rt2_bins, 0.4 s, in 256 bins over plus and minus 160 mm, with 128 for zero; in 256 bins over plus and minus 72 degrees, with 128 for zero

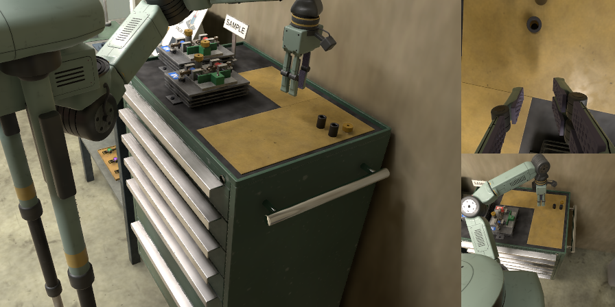R 693 -201 86, 0 0 -100, -100 -5 0, 37. Base. Camera -111 -817 545, 57 60 -56, 74 -67 5

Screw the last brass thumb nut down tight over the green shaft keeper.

0 144 78 118 128 129 181 175 128 128 128
